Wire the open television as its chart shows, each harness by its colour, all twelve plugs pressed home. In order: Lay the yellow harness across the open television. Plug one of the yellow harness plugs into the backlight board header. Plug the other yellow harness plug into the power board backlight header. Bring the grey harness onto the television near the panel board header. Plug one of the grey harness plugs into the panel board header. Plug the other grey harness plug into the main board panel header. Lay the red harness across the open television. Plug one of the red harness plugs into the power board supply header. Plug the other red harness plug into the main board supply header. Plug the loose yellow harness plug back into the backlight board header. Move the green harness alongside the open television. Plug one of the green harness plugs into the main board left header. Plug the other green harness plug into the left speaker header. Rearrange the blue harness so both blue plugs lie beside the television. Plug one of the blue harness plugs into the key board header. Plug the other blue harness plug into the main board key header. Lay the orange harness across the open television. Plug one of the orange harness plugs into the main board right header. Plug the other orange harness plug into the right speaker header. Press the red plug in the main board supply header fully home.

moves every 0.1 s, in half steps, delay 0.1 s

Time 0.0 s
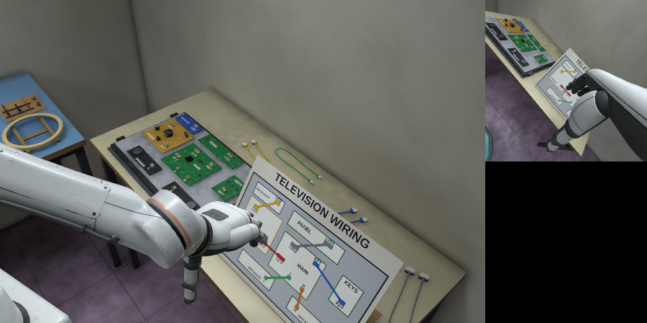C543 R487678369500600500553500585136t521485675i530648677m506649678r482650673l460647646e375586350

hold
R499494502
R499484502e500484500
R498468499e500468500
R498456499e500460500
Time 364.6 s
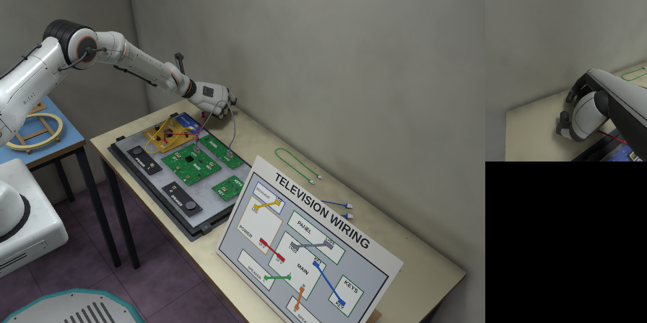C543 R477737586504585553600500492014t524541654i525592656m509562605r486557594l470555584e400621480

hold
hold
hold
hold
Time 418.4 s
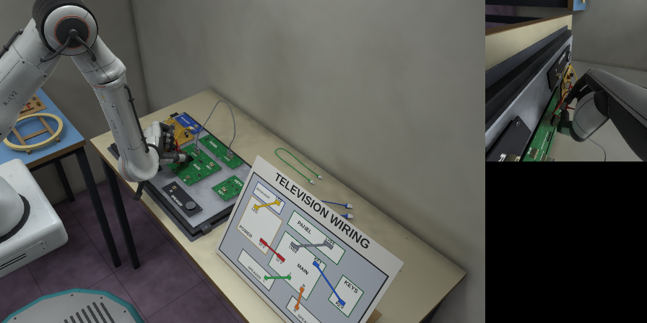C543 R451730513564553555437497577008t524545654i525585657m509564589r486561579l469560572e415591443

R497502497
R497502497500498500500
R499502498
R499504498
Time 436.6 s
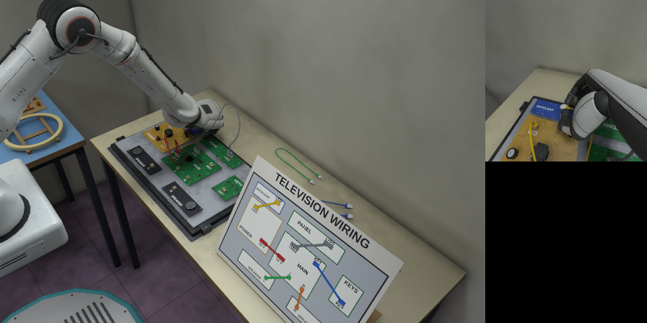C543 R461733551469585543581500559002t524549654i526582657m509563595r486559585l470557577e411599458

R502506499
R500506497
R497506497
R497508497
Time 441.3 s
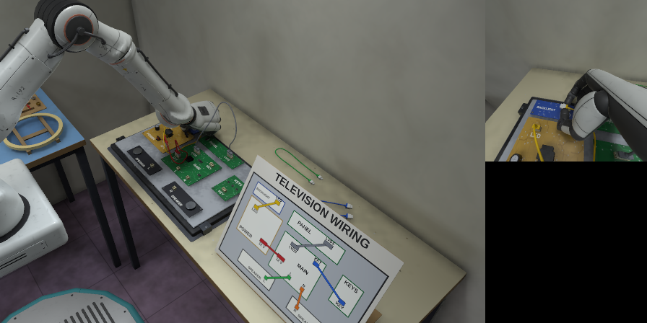C543 R460735552473585545585500552002t526549654i526582657m509562596r486559585l470557577e409599460

hold
hold
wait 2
R500498497500502500500
R500498497500504500500
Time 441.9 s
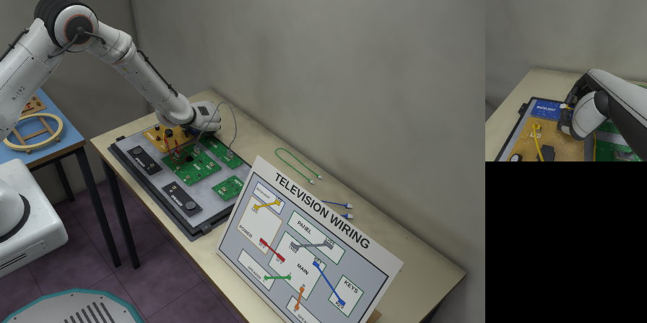C543 R460735552472585545585500552002t526549654i526582657m509562596r486559585l470557577e409599460

R499498498500510500500
R497496500498518504500
R497498500498516504500
R497502500
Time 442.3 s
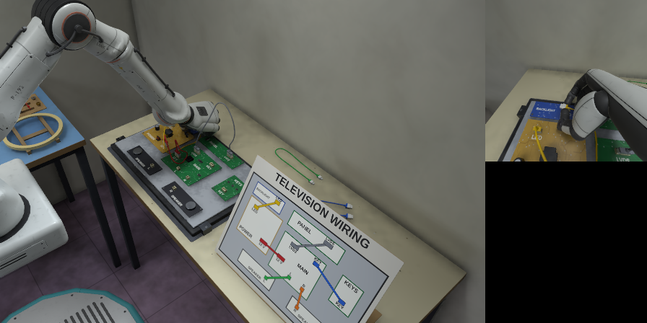C543 R460735552475585547590502544002t525549654i525582657m509562596r486559585l470557577e407597461

R499504498
R499506498
R499506498
R499506498
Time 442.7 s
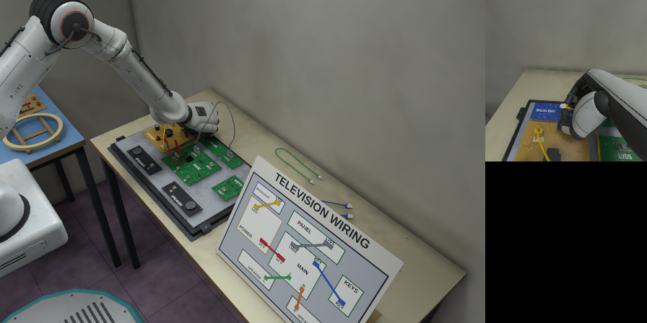C543 R460735552476585547591503542002t525549654i526582656m509562596r486559585l470557577e407598461

R499506498
hold
hold
R499498498
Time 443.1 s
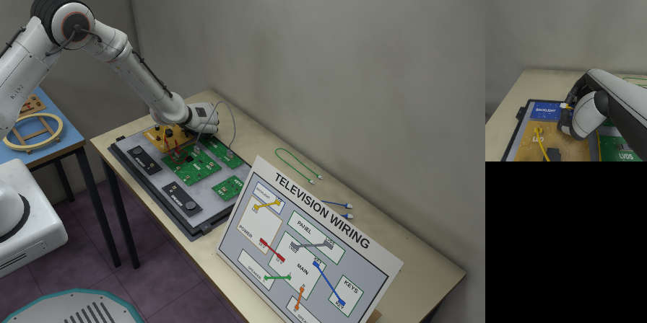C543 R460736553476585547591502542002t525549654i526582656m509562596r486559585l470557577e407598461

hold
hold
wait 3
R499498498t501505499i501496498
Rt501507498i501494497m500500498r500501498l500501498
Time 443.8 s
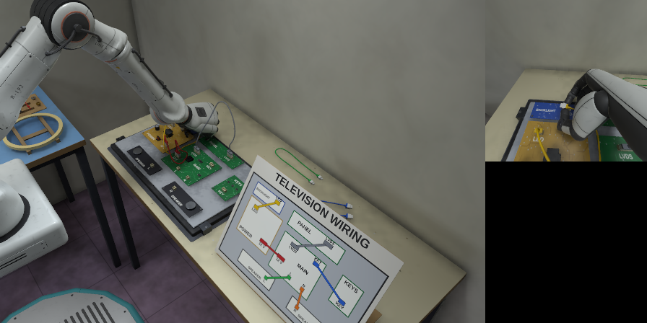C543 R460736553476585547591503542002t525549654i526582657m509562596r486559585l470557577e407598461

Ri501493497m500500496r500501497l500501497
Rt501504498i501495498m500500496r500501496
Rt501503499i501497499m500501497l500501498
Rm500501500r499500499l501501500
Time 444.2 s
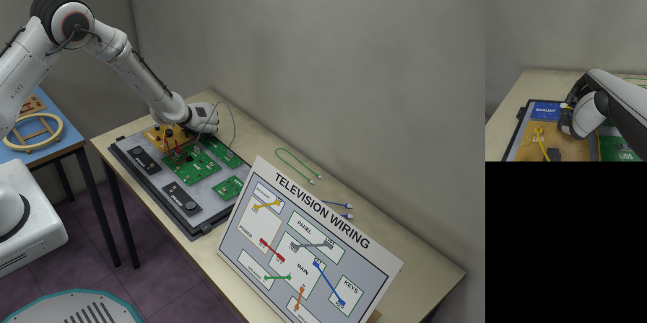C543 R460736553476585547591503542002t526549654i526582657m509563592r486560582l469558574e407598461

R499496498i500496498m500500501r499500501l501500501
R500492500t501505498i501495497m499500500r500501500l501500500
R500486500500498497500t501506498i501494497m500500498r500501498l500500499
R500474500501492492500l500501498
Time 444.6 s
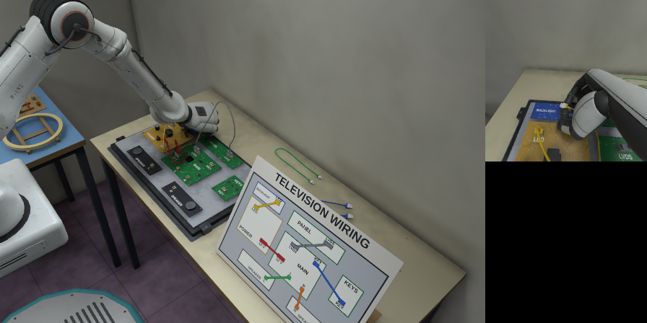C543 R460735553476585547590502543002t526549654i526582656m509563592r486560582l469558574e407597461

R500466500502484483500m500501498
R501466502501474470500r500501499
R503472503501466460500t501506498
R504480502500462456500t501508497i501493497
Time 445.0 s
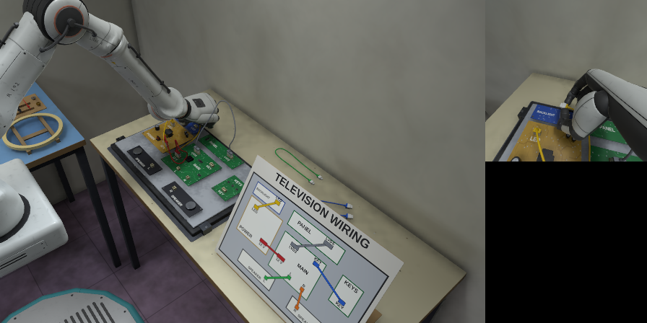C543 R461728553486589543579484559002t526549654i526582656m509564590r486561580l469559573e405594459

R504484502498460454500t501509496i501491496
R502490499497462453500t501510496i502490496
R502494499496464451500t501511496i502489495m500500499
R499498498496466451500t501512495i502488494
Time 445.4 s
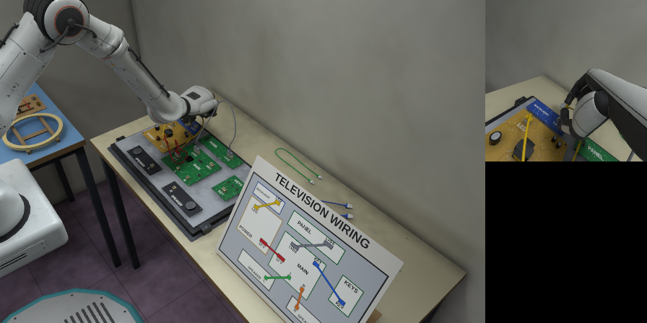C543 R463726554508592539548462579001t526550654i526582657m509564589r486561580l469559573e406594458

R499500498493464451500
R499502498492464450500
R497502497492466452500
R496504495490466454500
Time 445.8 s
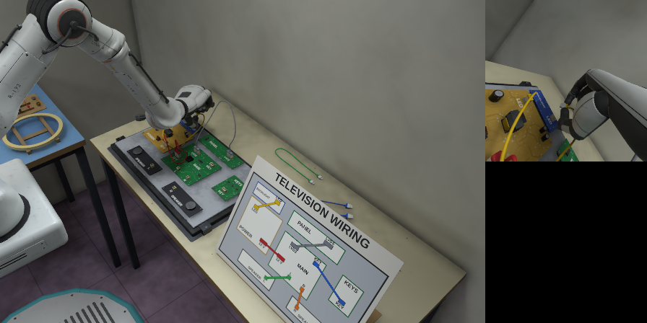C543 R464726554533586539509456589001t526550654i526582657m509564589r486561580l469559573e407595459

R496504495489464449500
R493502495487466451500
R492500494487466453500
R493498495486466452500t500512495i503487494
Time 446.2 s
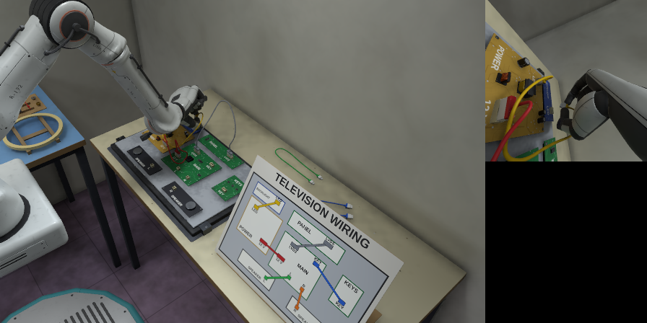C543 R464726553551575542474467591001t526550654i526582657m509564589r486561580l469559573e408596459

R496500493486466452500
R495500494488468455500
R495502494489474462500
R496504495493482472500
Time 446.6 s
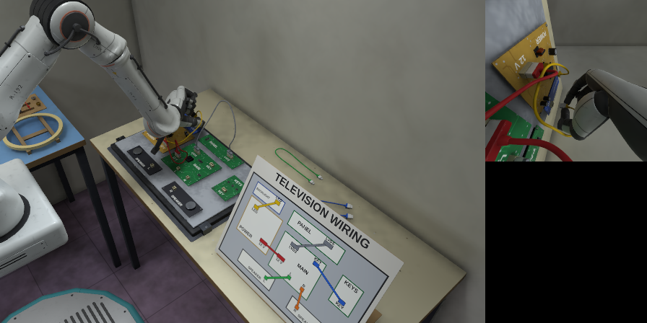C543 R463726553564558550445491583001t525550654i527581657m509564589r486561580l469559573e408596459

R497504497496488485500
R499502496498494494500
Rt500509497i500490495r499500499l500500499
Rt500505498i500493496
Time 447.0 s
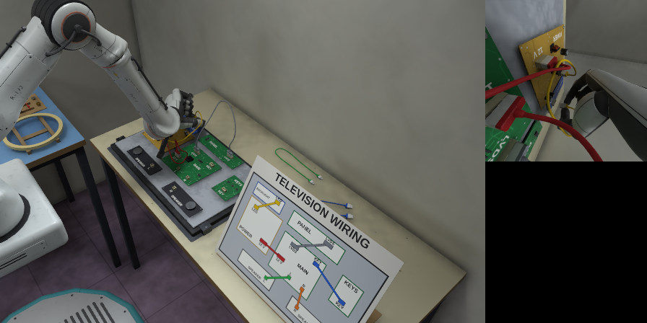C543 R463726552567553553438500578001t525550654i527581657m509564589r486561580l469559572e408597459

Ri500493497
Rt500507497i501493496
R499502498503496503500
R499508498505492506500i502492496
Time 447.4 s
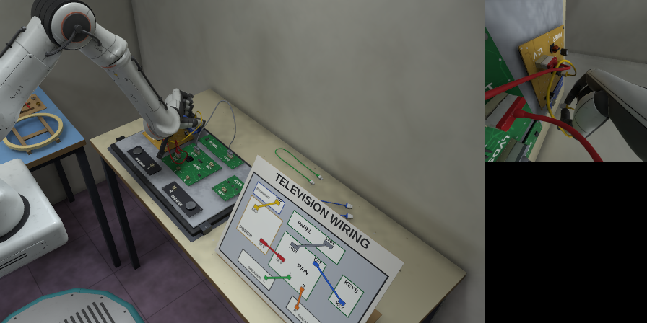C543 R463727553565553554437499578002t524550654i526582657m509564589r485561579l468559572e409597459

R500510497505490509500t501508497
R499508498505492509500
R499508498504494505500i501492496
R499504498
